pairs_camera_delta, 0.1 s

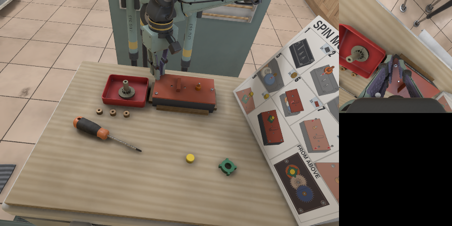R -35 -135 668, -7 63 78, 83 -39 40, 14. Base. Camera 516, 7 -63 -78

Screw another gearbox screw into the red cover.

position x=-2 y=+2 z=-2 rotation rx=+2.5 ry=-19.5 rz=-24.1
